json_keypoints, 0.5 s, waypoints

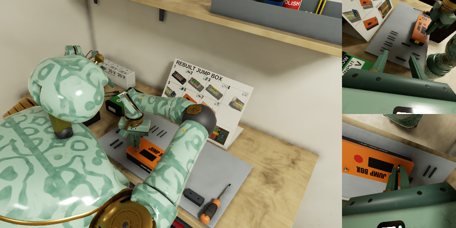R 377 117 103, 1 0 -100, -61 79 -1, 8. L 454 401 201, 25 -77 -58, -95 -30 0, 54. Base. Camera -56 -440 804, 59 52 -61, 69 -72 5
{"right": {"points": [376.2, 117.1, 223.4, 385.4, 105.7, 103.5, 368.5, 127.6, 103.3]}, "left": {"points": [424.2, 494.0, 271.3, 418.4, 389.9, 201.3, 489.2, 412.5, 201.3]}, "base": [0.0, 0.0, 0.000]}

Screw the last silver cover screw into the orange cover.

{"right": {"points": [375.7, 116.1, 214.6, 381.2, 108.5, 94.5, 368.7, 124.7, 94.7]}, "left": {"points": [424.2, 493.8, 271.4, 418.5, 389.7, 201.3, 489.3, 412.3, 201.4]}, "base": [0.1, 0.0, 0.000]}
